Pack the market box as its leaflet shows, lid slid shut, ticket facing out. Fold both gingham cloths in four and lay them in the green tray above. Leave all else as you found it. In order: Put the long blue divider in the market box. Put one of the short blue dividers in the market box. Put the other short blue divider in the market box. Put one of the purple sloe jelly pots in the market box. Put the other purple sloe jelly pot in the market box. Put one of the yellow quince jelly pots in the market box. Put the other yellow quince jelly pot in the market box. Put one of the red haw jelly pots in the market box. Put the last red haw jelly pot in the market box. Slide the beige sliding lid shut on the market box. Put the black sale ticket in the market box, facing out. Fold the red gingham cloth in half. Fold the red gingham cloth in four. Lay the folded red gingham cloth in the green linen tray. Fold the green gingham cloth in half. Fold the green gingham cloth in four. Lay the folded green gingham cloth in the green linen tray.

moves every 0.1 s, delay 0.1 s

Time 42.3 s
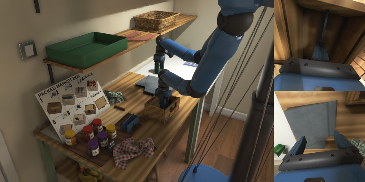C529 R541666619500600500456500410094e600618566 L542698545500600500583500444003e571622472

hold
hold
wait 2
L500500499500500500503
hold
L501500500500500500507
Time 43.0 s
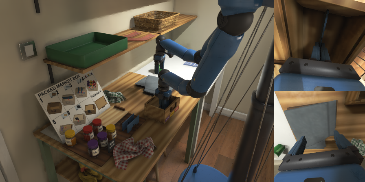C529 R541666619500600500456500410094e600618566 L542698545500600500583500444008e571622472

hold
L500499500
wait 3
L500500500500500500504
hold
L500497500
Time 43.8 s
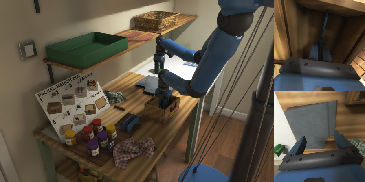C529 R541666619500600500456500410094e600618566 L542698545500600500583500444015e572622472

L500494500
L500490499500500500503
L500485499500500500497
L501481500
L501477500
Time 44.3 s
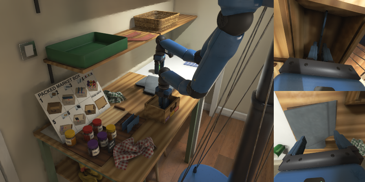C529 R541666619500600500456500410094e600618566 L542694545500600500583500444017e572623471

L500475500
L500474500
L500477500
L500484500
L500491500
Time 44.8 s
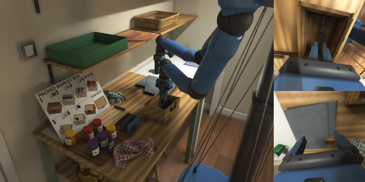C529 R541666619500600500456500410094e600618566 L542680545500600500583500444016e572623470

hold
hold
L500500500
hold
L497499498
L493499494
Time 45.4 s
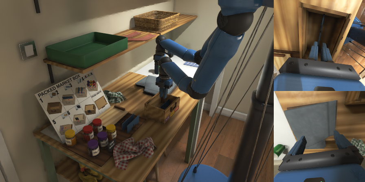C529 R541666619500600500456500410094e600618566 L542678545500600500583500444016e572623471

L486499488500499500500
L478499482
L471499477500499500500
L468499475
L468498475500499500500
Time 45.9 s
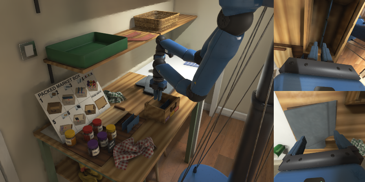C529 R541666619500600500456500410094e600618566 L531678536500600500584500445016e570624467

L468499474
L468501474500499501500
L468503475
L467505476499499500500
L466506477499499500500
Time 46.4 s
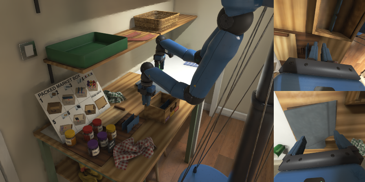C529 R541666619500600500456500410094e600618566 L513678521500600500584500446016e566625462

L467507477
L467507476500499501500
L467507476
L468507476500499500500
L472509479
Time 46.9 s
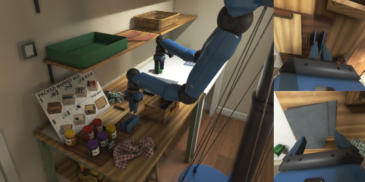C529 R541666619500600500456500410094e600618566 L494682508500600500585500448016e559623460

L477511484
L485515489
L493518495500499501500
L498519499
L500519500
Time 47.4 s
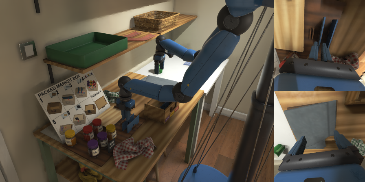C529 R541666619500600500456500410094e600618566 L485691501500600500586500449016e553621460

L500516500
L500511500
L500506500
hold
hold
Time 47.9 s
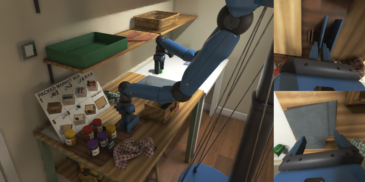C529 R541666619500600500456500410094e600618566 L485697501500600500586500449016e552620460

hold
L501500500500500500484
hold
hold
hold
hold
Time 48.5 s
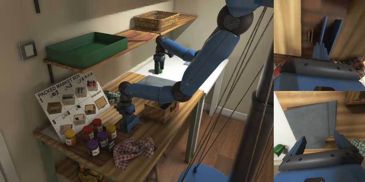C529 R541666619500600500456500410094e600618566 L485697501500600500586500449003e552621460

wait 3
L500496500
L500493500
L501487500500501500500
L501482501500503500500
L503476502500506500500
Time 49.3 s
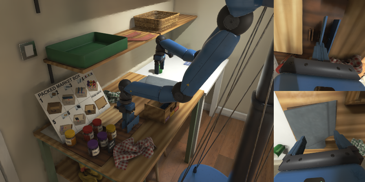C529 R541666619500600500456500410094e600618566 L485693501500600500585500448003e553621460

L506472503500508500500
L509471504499511500500
L511472507499513499500
L515478511500515499500
L518484514500516500500
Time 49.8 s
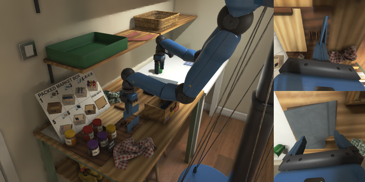C529 R541666619500600500456500410094e600618566 L490678504500600500573500432003e556622460

L521489517500516500500
L522491519500516499500
L523493519500516499500
L523493519500516500500
L523492519500517500500
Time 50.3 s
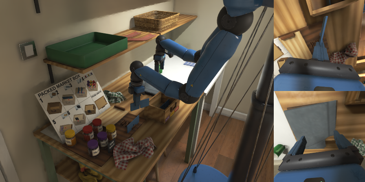C529 R541666619500600500456500410094e600618566 L502673514500600500548500412003e560623461

L523492519500517500500
L523493519500516500500
L523494519500516499500
L523495520500517499500
L522496521501517500500
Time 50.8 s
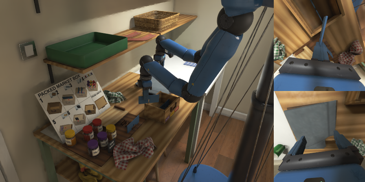C529 R541666619500600500456500410094e600618566 L514669525500600499518499402003e564623464

L521498521501516500500
L521500522500516500500
L521500522500517500500
L521500522500517499500
L521500522500516499500
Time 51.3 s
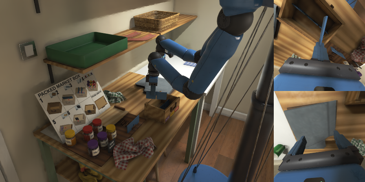C529 R541666619500600500456500410094e600618566 L526668538499600500485500401003e567622469

L521500521500516500500
L521500521501517500500
L521501521501517500500
L520502520500515500500
L517502518500513500500
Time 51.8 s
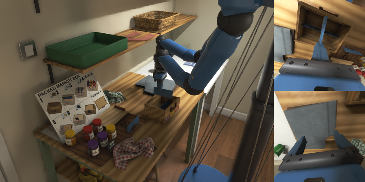C529 R541666619500600500456500410094e600618566 L538669550500600500455500411003e569620476

L512506512500509499500
L507509507500505499500
L503508503500503500500
L501506500
L500503499501500500500
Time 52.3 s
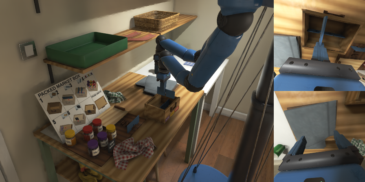C529 R541666619500600500456500410094e600618566 L542673555500600499444500417003e570619480

hold
L500500500
hold
hold
L500501500
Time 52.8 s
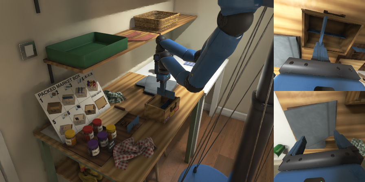C529 R541666619500600500456500410094e600618566 L542673555500600500444500417003e570619480

L500502500
L500505500
L500507501
L500510500
L500512500
